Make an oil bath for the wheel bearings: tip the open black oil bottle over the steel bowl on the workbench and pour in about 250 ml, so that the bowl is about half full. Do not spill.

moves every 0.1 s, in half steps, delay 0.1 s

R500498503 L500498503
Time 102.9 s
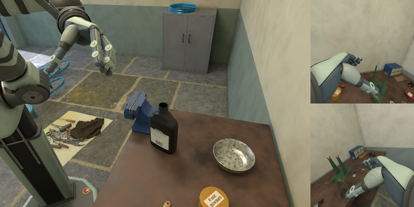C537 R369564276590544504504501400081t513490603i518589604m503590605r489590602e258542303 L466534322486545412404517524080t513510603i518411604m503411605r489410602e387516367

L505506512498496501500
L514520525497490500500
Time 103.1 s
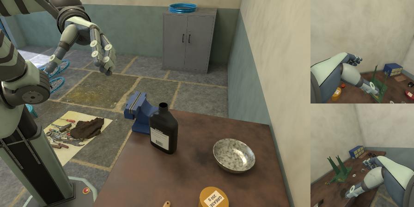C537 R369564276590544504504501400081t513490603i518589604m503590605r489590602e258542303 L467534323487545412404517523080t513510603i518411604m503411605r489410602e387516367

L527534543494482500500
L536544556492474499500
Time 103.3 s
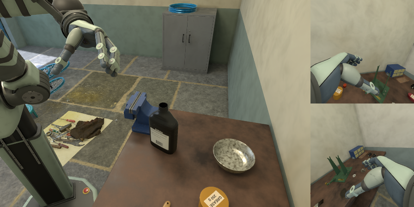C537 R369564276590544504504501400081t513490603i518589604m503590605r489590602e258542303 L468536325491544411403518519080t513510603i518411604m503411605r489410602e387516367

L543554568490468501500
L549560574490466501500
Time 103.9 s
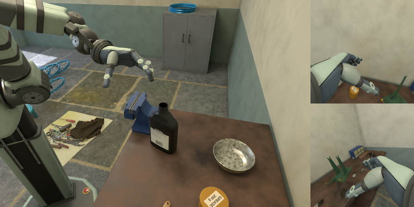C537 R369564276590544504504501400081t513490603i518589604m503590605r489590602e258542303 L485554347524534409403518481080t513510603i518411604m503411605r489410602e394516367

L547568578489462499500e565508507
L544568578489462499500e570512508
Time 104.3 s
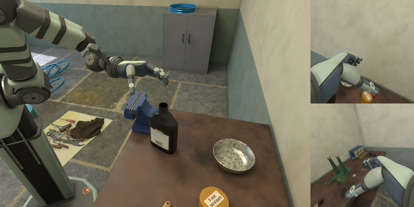C537 R369564276590544504504501400081t513490603i518589604m503590605r489590602e258542303 L495569364549526417413515453080t513510603i518411604m503411605r489410602e408517370

L525546550492476499500e564532479
L514536538494480500500
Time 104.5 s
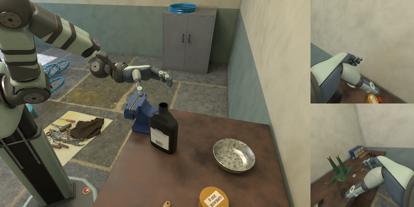C537 R370564276589544504504501400081t513490603i518589604m503590605r489590602e258542303 L500575371559523422419513443080t513510603i518411604m503411605r489410602e419521369

L507520523496488498500
L501508513
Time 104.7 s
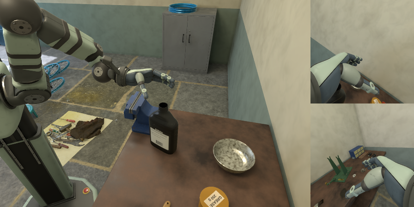C537 R370564276589544504504502400081t513490603i518589604m503590605r489590602e258542303 L501578374563522425422513439080t513510603i518411604m503411605r489410602e422523368

hold
hold
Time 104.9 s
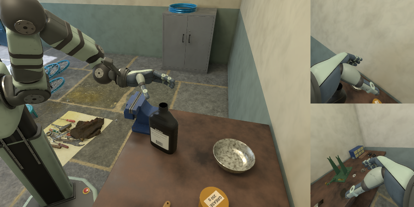C537 R370564276590544504504501400081t513490603i518589604m503590605r489590602e258542303 L501578375563521425422512438080t513510603i518411604m503411605r489410602e423523369

hold
L497498500
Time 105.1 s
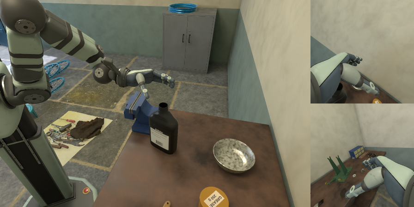C537 R370564276590544504504501400081t513490603i518589604m503590605r489590602e258542303 L501578375563521425422512438080t513510603i518411604m503411605r489410602e422523369

L498500504500498500500
L503510513497494500500
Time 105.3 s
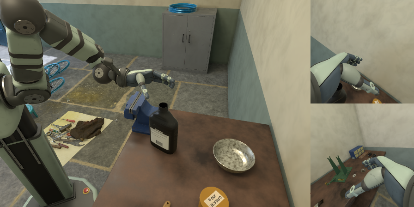C537 R370564276590544504504501400081t513490603i518589604m503590605r489590602e258542303 L501578374563521425422512438080t513510603i518411604m503411605r489410602e422523369

L508522525496488498500
L512534535493482495500
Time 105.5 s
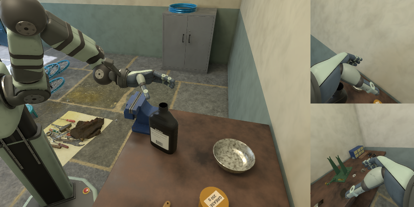C537 R369564276590544504504502400081t513490603i518589604m503590605r489590602e258542303 L502579376565520427424512436080t513510603i518411604m503411605r489410602e423523369

L510542542492478497500
L504550547492476497500
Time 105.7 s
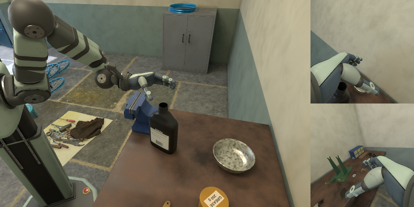C537 R370564276589544504504501400081t513490603i518589604m503590605r489590602e258542303 L504585381572517433431511429080t513510603i518411604m503411605r489410602e429527369

L498554547490476495500e545518530
L487560546490474495500e544518547
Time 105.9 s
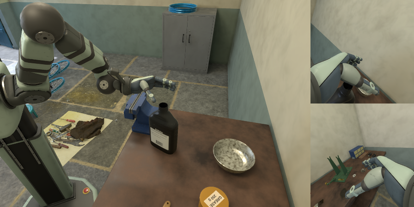C537 R370564276589544504504501400081t513490603i518589604m503590605r489590602e258542303 L504589385577515437436510424080t513510603i518411604m503411605r489410602e432529369

L477562541490476498500e548528537
L471568533490480501500
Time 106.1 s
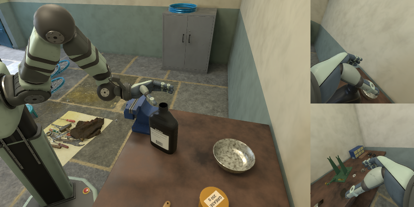C537 R370564276589544504504501400081t513490603i518589604m503590605r489590602e258542303 L503595389582511444443508418080t513510603i518411604m503411605r489410602e436530374

L471570525491482502500
L475568514493486501500
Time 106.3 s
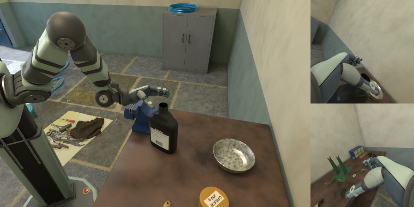C537 R369564276590544504504501400081t513490603i518589604m503590605r489590602e258542303 L501602393586510450449505414080t513510603i518411604m503411605r489410602e442535375

L479560510493488501500
L485546507494492502500
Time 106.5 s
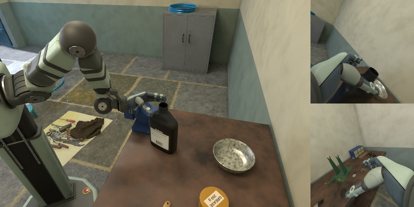C537 R370564276589544504504502400081t513490603i518589604m503590605r489590602e258542303 L498609394588509454454503411080t513510603i518411604m503411605r489410602e447541377

L488532505496494501500
L493516501
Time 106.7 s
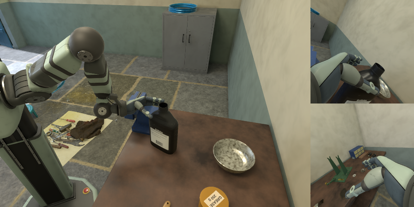C537 R370564276589544504504501400081t513490603i518589604m503590605r489590602e258542303 L497614395590509457456501410080t513510603i518411604m503411605r489410602e451545379

L496504501
hold
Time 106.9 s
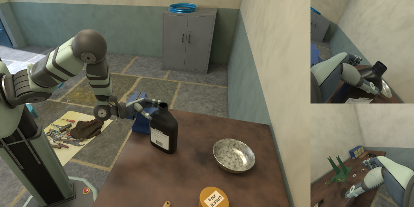C537 R370564276589544504504501400081t513490603i518589604m503590605r489590602e258542303 L497616395590508457457500410080t513510603i518411604m503411605r489410602e452547380

hold
hold
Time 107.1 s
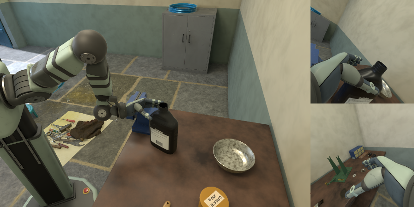C537 R370564276589544504504501400081t513490603i518589604m503590605r489590602e258542303 L497616395590508457457500410080t513510603i518411604m503411605r489410602e452547380

hold
L497498503
L494498502
hold
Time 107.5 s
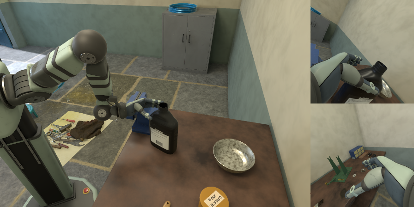C537 R370564276589544504504501400081t513490603i518589604m503590605r489590602e258542303 L497615395590508457457500410080t513510603i518411604m503411605r489410602e452547379

hold
hold
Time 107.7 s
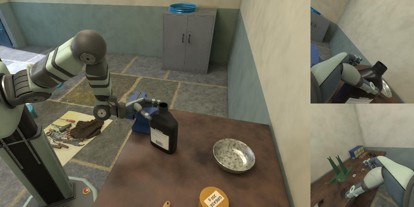C537 R370564276589544504504501400081t513490603i518589604m503590605r489590602e258542303 L497615395590509457457501410080t513510603i518411604m503411605r489410602e452547379

L501516502
L503536500
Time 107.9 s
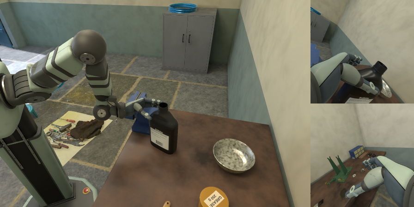C537 R370564276589544504504501400081t513490603i518589604m503590605r489590602e258542303 L497616395590508457457501410080t513510603i518411604m503411605r489410602e453548380

L507554499
L510558496
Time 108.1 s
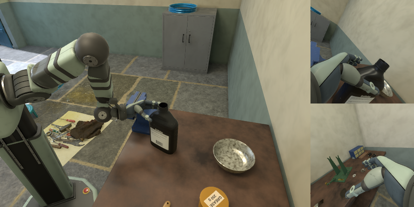C537 R369564276590544504504501400081t513490603i518589604m503590605r489590602e258542303 L497619395590509457457500410080t513510603i518411604m503411605r489410602e455550380

L512554495
L512548495
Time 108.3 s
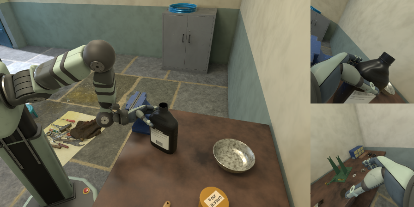C537 R370564276589544504504501400081t513490603i518589604m503590605r489590602e258542303 L499627395590508458457501410080t513510603i518411604m503411605r489410602e459559384

L513540494
L516532491
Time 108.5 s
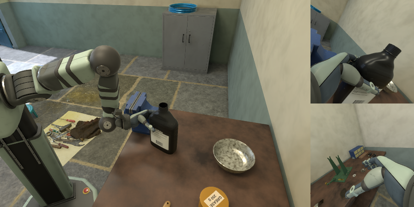C537 R370564276589544504504501400081t513490603i518589604m503590605r489590602e258542303 L500632394590508458457501409080t513510603i518411604m503411605r489410602e461563387

L519524489
L522514489
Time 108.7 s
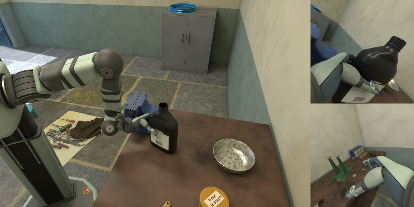C537 R370564276589544504504501400081t513490603i518589604m503590605r489590602e258542303 L502635393590509458457501409080t513510603i518411604m503411605r489410602e461564389

L521506490
L516500491
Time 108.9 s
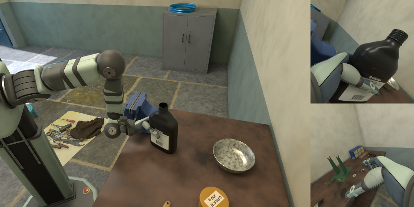C537 R370564276589544504504501400081t513490603i518589604m503590605r489590602e258542303 L505637392590509458458501409080t513511603i518411604m503411605r489410602e462566393

L509500495500502500500
L504498499
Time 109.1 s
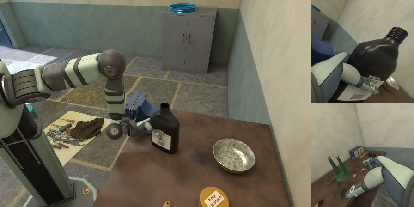C537 R369564276590544504504501400081t513490603i518589604m503590605r489590602e258542303 L506637391590509458457500410080t513511603i518411604m503411605r489410602e462567394

hold
hold
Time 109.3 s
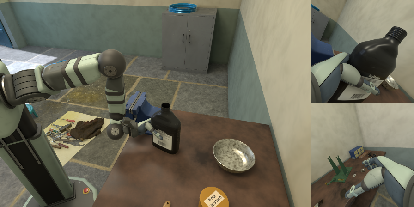C537 R370564276590544504504501400081t513490603i518589604m503590605r489590602e258542303 L506637391590509457457501410080t513511603i518411604m503411605r489410602e462567394

Li500502500m500506500r500505500
Li500505501m500517501r500512502
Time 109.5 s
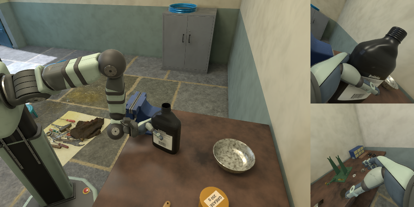C537 R370564276589544504504501400081t513490603i518589604m503590605r489590602e258542303 L507637391590509457457500410080t513511603i518411604m503411605r489410602e462566394

Li501517503m500517500r499517502
Li502517503m499512502r497517501
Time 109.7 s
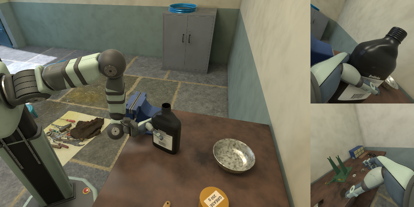C537 R370564276589544504504501400081t513490603i518589604m503590605r489590602e258542303 L507637391590509457457500410079t513511603i518415605m503422606r489418603e462566394

Lt500496501i502517501m500516497r498517500
Lt501493502i501517500m500516497r500516498
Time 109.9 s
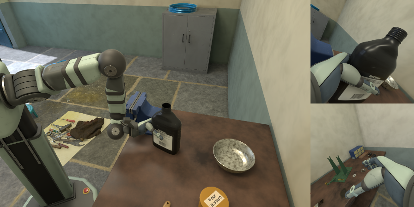C537 R370564276589544504504501400081t513490603i518589604m503590605r489590602e258542303 L507637391590509457457501410071t513511603i519426607m503428606r488427604e462566394

Lt501492501i500517498m500516495r502516497
Lt501490502i499517497m500515495r502516496
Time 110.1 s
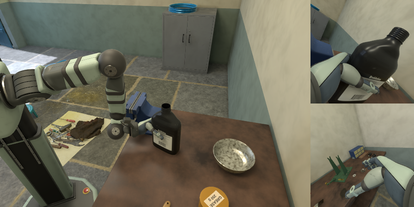C537 R370564276589544504504501400081t513490603i518589604m503590605r489590602e258542303 L507637391590509457457501410060t513508604i520435607m503435605r487435604e462566394

Lt501489501i499516496m501515494r502515496
Lt500489502i498516496m501515494r502515495
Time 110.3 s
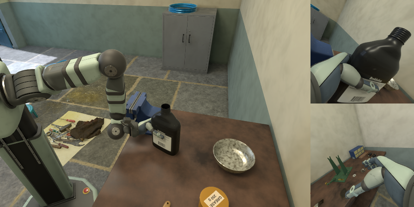C537 R370564276589544504504501400081t513490603i518589604m503590605r489590602e258542303 L507637391590509457457501410053t514507604i520441607m503440605r488440603e462567394

Lt499488503i497516496m501515494r502515495
Lt498487503i497516495m501515493r502515495
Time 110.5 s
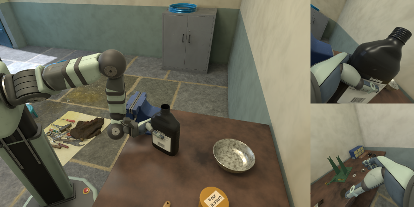C537 R370564276589544504504501400081t513490603i518589604m503590605r489590602e258542303 L507637391590509457457501410052t515507604i520442607m503442604r488442603e462567394

L498496501
L500486500
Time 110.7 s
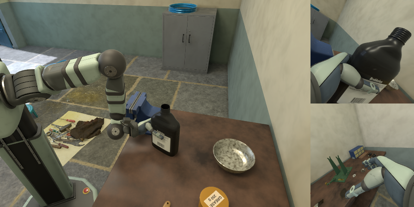C537 R370564276590544504504501400081t513490603i518589604m503590605r489590602e258542303 L507637391590509457457501410054t514509604i519443607m503442604r488442603e462567394

L502472499498502501500
L506466492498510501500
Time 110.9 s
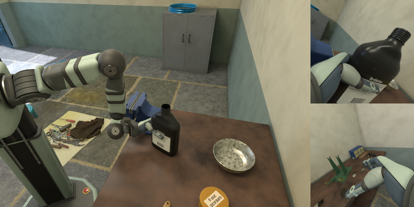C537 R370564276589544504504501400081t513490603i518589604m503590605r489590602e258542303 L507636391590509457456501410053t514509604i519443607m503442604r488443603e461564394

L512468487497518503500
L520476480495524504500
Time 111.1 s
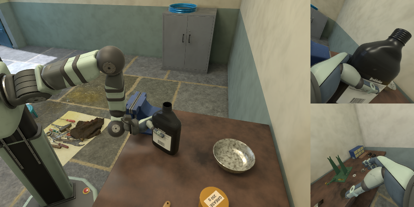C537 R370564276589545504504501400081t513490603i518589604m503590605r489590602e258542303 L508633390588509454454500411053t514509603i519443607m503442604r488443603e461562392

L526484475495528504500
L532492470494530505500
